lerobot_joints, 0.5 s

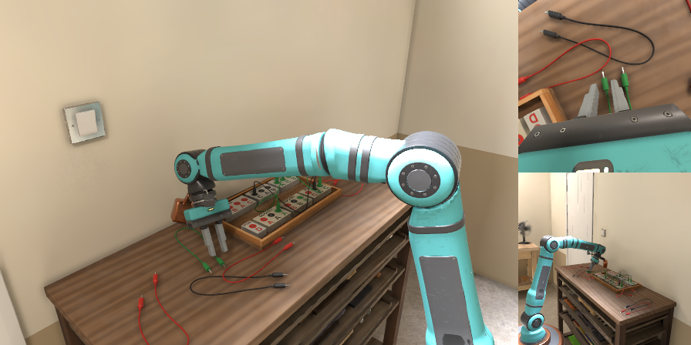R joints -29 12 93 12 99 27, 581 345 40, -45 -1 -89, -2 100 0, 24. Base. Camera -187 695 632, 77 -48 -41, -54 -84 -1
{"j1.pos": -29.2, "j2.pos": 11.9, "j3.pos": 93.2, "j4.pos": 12.5, "j5.pos": 98.7, "j6.pos": 27.3, "grip.pos": 21, "forward.pos": 0.0, "left.pos": 0.0, "turn_left.pos": 0.0}

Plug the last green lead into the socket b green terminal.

{"j1.pos": -29.1, "j2.pos": 12.3, "j3.pos": 95.2, "j4.pos": 12.5, "j5.pos": 96.3, "j6.pos": 27.0, "grip.pos": 21, "forward.pos": 0.0, "left.pos": 0.0, "turn_left.pos": 0.0}
